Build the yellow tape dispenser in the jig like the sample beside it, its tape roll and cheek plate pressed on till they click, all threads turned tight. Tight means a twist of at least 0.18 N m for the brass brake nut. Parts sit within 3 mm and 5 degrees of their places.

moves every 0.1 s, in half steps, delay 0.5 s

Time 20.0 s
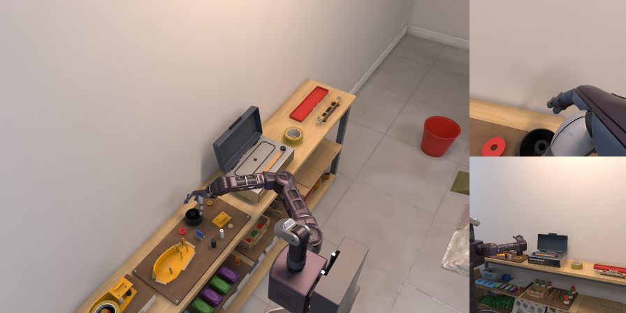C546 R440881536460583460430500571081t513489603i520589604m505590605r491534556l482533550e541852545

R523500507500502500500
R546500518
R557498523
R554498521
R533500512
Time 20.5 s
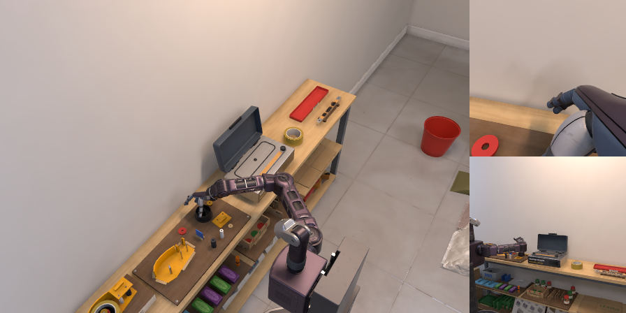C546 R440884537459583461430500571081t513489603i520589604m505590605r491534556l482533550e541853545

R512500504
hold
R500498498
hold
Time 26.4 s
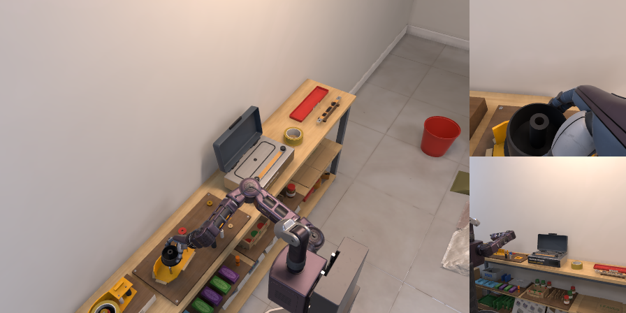C546 R423874468454583467441500581068t512500605i520581605m505580605r492535547l481535543e500829513

hold
hold
hold
R502500500
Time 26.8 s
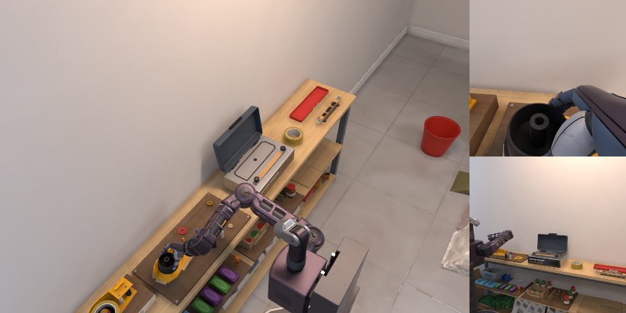C546 R421876466454583467441500581068t512500605i520581605m505580605r492535547l481535543e499830511

hold
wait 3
R502502496
R502504496
R502506496500502498500
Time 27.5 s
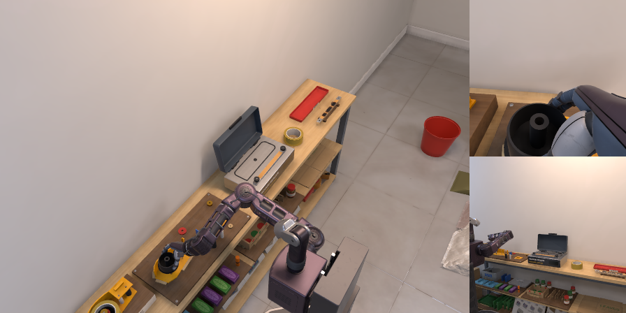C546 R421876466454583467441500581068t512500605i520581605m505580605r492535547l481535543e499830512

R502506496
R502506496
R502506498
R502506498
R502508498
R500510498
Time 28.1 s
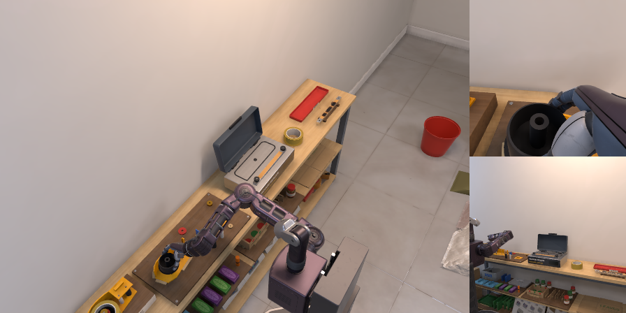C546 R422878466455583467442501582068t512500605i520581605m505580605r492535547l481535543e499831511

R500510498
R500510498
R502510498
R502510498
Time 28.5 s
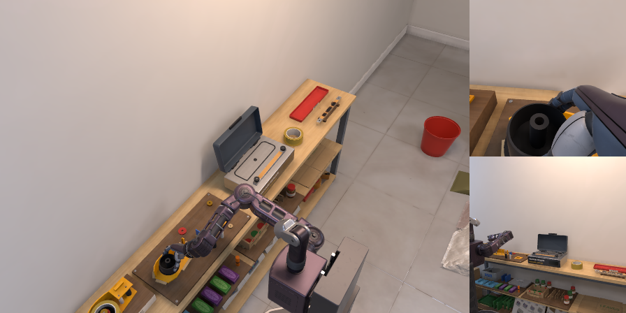C546 R422879466455583467442501582068t512500605i520581605m505580605r492535547l481535543e499832512

R500510498
R500512498
R500512498
R502512498t502525498i500486501m499489499r499501500
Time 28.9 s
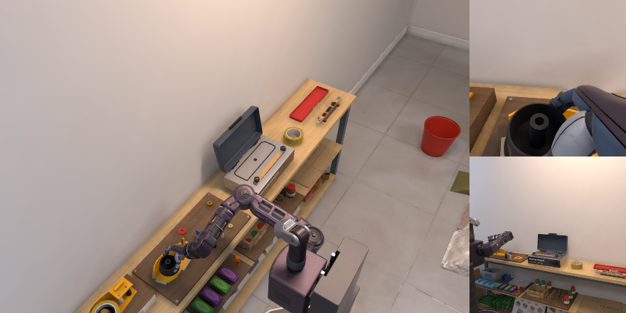C546 R422882466455583467442501582068t512500605i520581605m505580605r492535547l481535543e498833512

R502510498
R500510498
R500510498
R500510498
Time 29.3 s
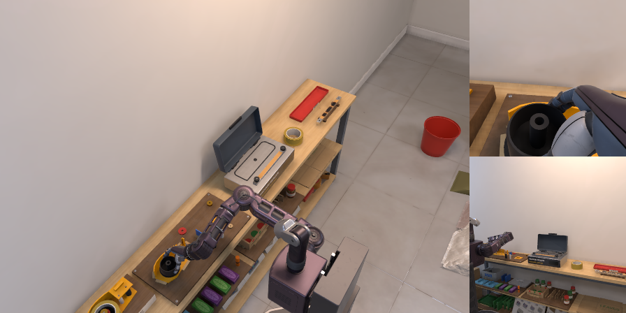C546 R422884466455583467442501582068t512500605i520581605m505580605r492535547l481535543e498835512

R500510498
R500512498
R502512498
R502510498
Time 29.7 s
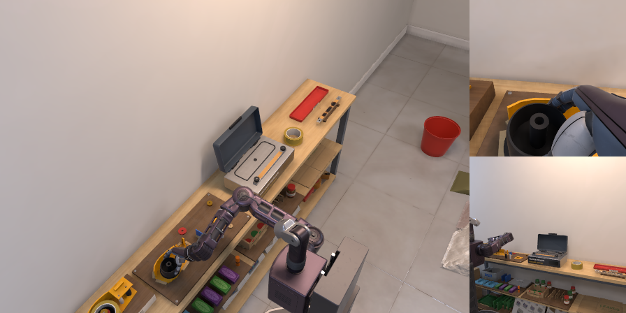C546 R422886466455583467442501582068t513500604i521581605m505580605r491536547l481535543e498837512

R500510498
R500510498e498502498
R500510498e498502498
R502510498e500502500
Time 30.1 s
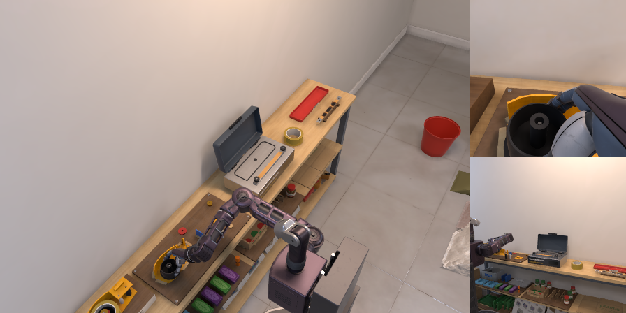C546 R422889466455583467442501582068t513500604i521581605m505580605r491536547l481535543e497838512

R502512498
R502512498
R500510498
R500508498
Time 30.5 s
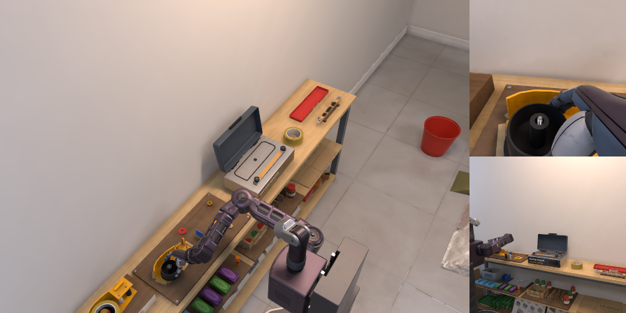C546 R422891466455583467442501582068t513500604i521581605m505580605r491536547l481535543e497839512

R500506498
hold
hold
hold
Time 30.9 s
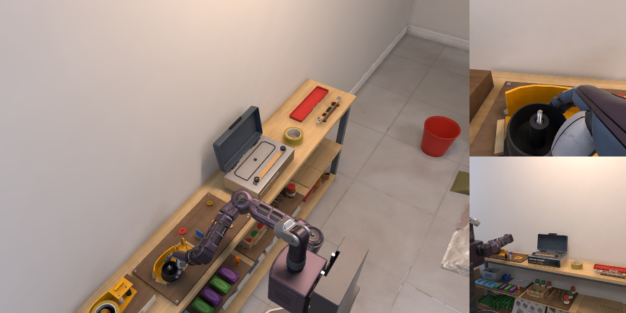C546 R422894466455583467442501582068t513500604i521581605m505580605r491536547l481535543e497841511

Rt501513501i499493501m500494500
Rt500499500i500499500m500499500
Rt500498500i500502500m500502500
Rt500497500i500505500m500505500
Rt500493499i500507499m500508500r500500501l500500501
Rt500494500i500503500m500505500r500499504l500500503
Rt500497500i500499500m500501500r500499503l500499503
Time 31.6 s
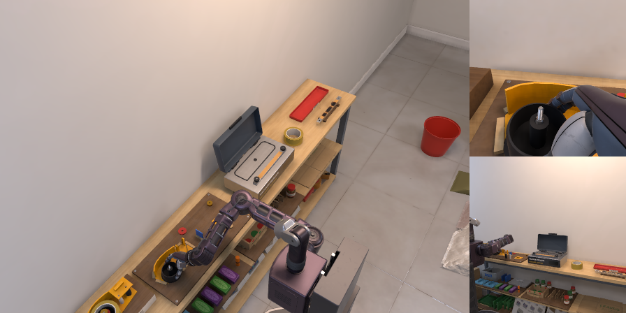C546 R422894466455583467442501582070t512498604i520582605m505581605r491536547l481535543e497841511

Rr500499505l501498504
Rr500500503l501499503
Rr500501503
R500498500r500500502l500500501
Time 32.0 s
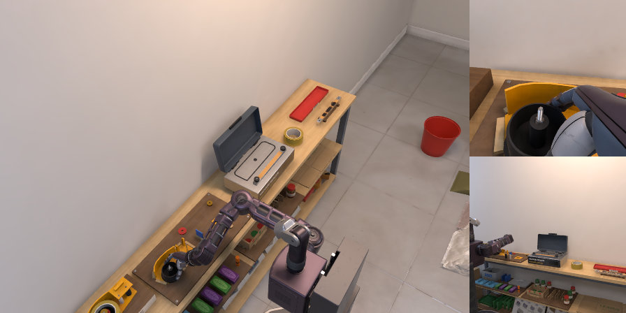C546 R422894466455583467442501582081t512492604i520588605m505587605r491535549l481535545e497841511

R500494500l500500501
R502486498l500500501
R502476498r500499501
R500462498
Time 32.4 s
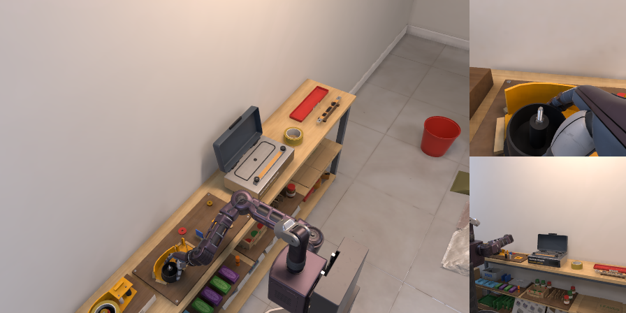C546 R422894466455583467442501582081t512492604i520586605m505586605r491535553l482534548e497841511

R500444498e508462501
R500438498e508458499
R502448496e508466499
R500466498
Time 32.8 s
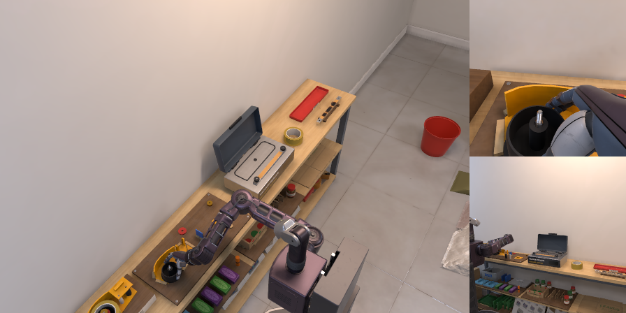C546 R422892466455583467442501582081t512492604i520586605m505586605r491534555l482534549e497840512

R500484498
hold
hold
R507498509506486501500t500507501i500494501m500494500l501499501
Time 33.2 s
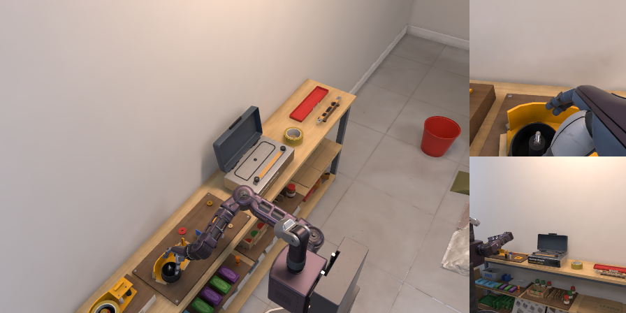C546 R422881466455583467442501582081t512492604i520586605m505586605r491534555l482534549e498833512

R513498522510470499500t500514500i500487500m500488500
R521498539516454500500m500488500
R524498545520446501500t500510500i500490500m500488500e555490559
R528498550524440501500t500512500i500488500m500488500e561486558
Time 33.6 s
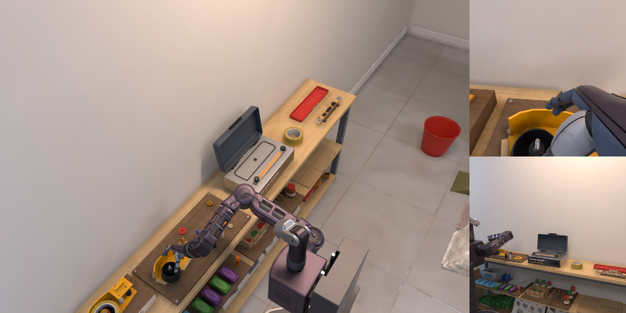C546 R422879466455583467442501582081t512492604i520586605m505586605r491534555l482534549e499832511

R528498548522438501500t500513500i500488500m500488500e560484550
R528498548522438499500t500511500i500488500m500488500
R528498550524438499500t500509500i500494500m500495500
R526498546524440499500t500503500i500495500m500495500
